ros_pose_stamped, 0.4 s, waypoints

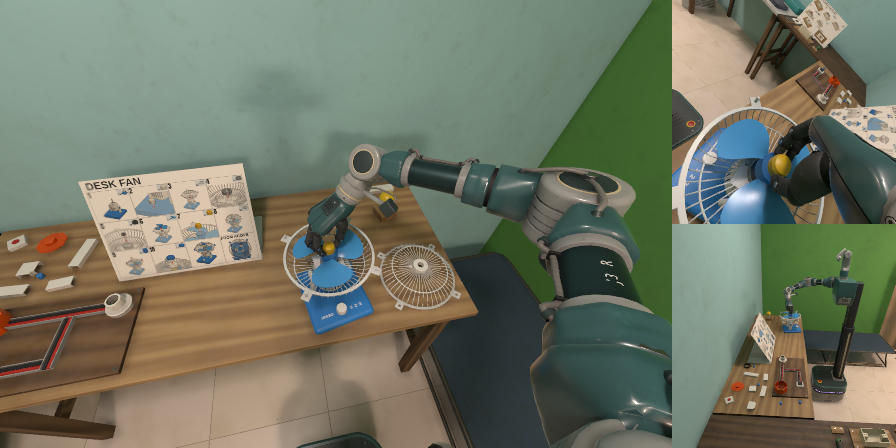R 512 -74 204, -1 0 -100, -26 96 0, 22, tips 14 28 124, 24 65 125, 6 65 125, -10 40 60, -21 40 54. Base. Camera 132 -19 726, 65 -12 -75, -19 -98 0
pose: {position: {x: 0.5122, y: -0.0735, z: 0.2039}, orientation: {x: 0.132, y: -0.991, z: 0.001, w: 0.004}}
gripper: {position: 0.0215}
thumb: {thumb_x: 0.0136, thumb_y: 0.0283, thumb_z: 0.1238}
index: {index_x: 0.0244, index_y: 0.0651, index_z: 0.1254}
middle: {middle_x: 0.0056, middle_y: 0.0646, middle_z: 0.1245}
ring: {ring_x: -0.0097, ring_y: 0.0398, ring_z: 0.0595}
little: {little_x: -0.0211, little_y: 0.0399, little_z: 0.0538}
base: {forward: 0.0000, left: 0.0000, turn_left: 0.000}

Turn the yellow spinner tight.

pose: {position: {x: 0.5113, y: -0.0737, z: 0.2044}, orientation: {x: -0.223, y: -0.975, z: -0.002, w: 0.002}}
gripper: {position: 0.0074}
thumb: {thumb_x: 0.0176, thumb_y: 0.0393, thumb_z: 0.1209}
index: {index_x: 0.0222, index_y: 0.0591, index_z: 0.1234}
middle: {middle_x: 0.0056, middle_y: 0.0607, middle_z: 0.1226}
ring: {ring_x: -0.0097, ring_y: 0.0408, ring_z: 0.0568}
little: {little_x: -0.0213, little_y: 0.0413, little_z: 0.0515}
